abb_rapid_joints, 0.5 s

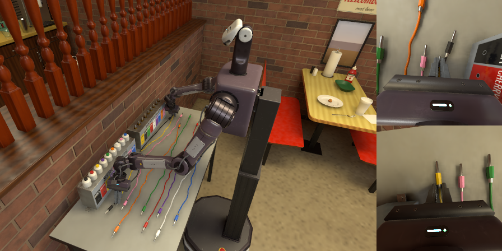R joints 41 30 -41 34 -42 -56 141, 552 -469 795, 1 -42 -91, -100 -2 0, 13. L joints 21 12 -13 55 39 -76 71, 512 404 799, -6 42 -90, 98 18 2, 5. Torso joints 861. Base. Camera -49 1010 1878, 24 -76 -60, -94 -34 5
T_ROB_R: MoveAbsJ [41.3,30.0,-41.1,33.6,-41.7,-56.0,141.1], vmax, fine, tool0;
T_ROB_R: g_MoveTo 13.0;
T_ROB_L: MoveAbsJ [20.5,12.4,-13.0,54.8,38.9,-76.5,70.6], vmax, fine, tool0;
T_ROB_L: g_MoveTo 4.7;
Set_torso [861.2];
Set_base [0.0,0.0,0.0];

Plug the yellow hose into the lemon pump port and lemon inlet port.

T_ROB_R: MoveAbsJ [34.8,38.2,-39.1,59.9,-58.5,-61.4,151.0], vmax, fine, tool0;
T_ROB_R: g_MoveTo 0.0;
T_ROB_L: MoveAbsJ [13.1,15.9,-13.2,68.4,35.3,-78.4,61.6], vmax, fine, tool0;
T_ROB_L: g_MoveTo 0.0;
Set_torso [860.0];
